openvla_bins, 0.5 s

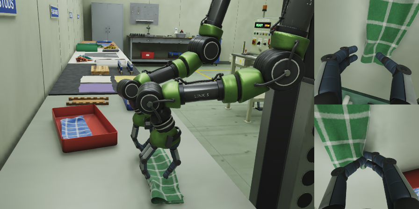R -60 162 1065, -11 96 27, -96 -3 -28, 0, tips 0 -9 143, 12 1 145, -12 2 145. L -1 204 820, -22 95 23, 95 15 29, 43, tips 0 31 145, 12 -29 147, -12 -29 146. Base. Camera 1316, 4 -96 -29

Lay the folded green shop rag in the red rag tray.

128 128 128 128 128 128 0 128 128 128 128 128 128 128 128 128 126 142 128 133 139 115 87 128 128 128 128 128 128 128 128 128 128 128 128
